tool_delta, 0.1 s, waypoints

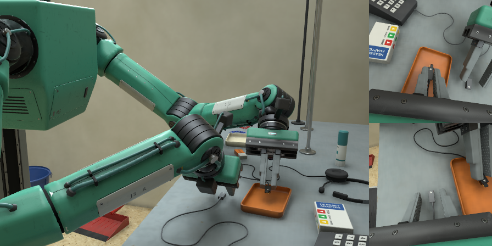R 80 325 756, 28 69 66, 92 0 -39, 36. L 179 308 746, -19 68 -71, -97 -1 25, 11. Camera 351, 0 23 97, 100 -1 0

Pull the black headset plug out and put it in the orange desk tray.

R506500487500500500500 L497500508500500501489
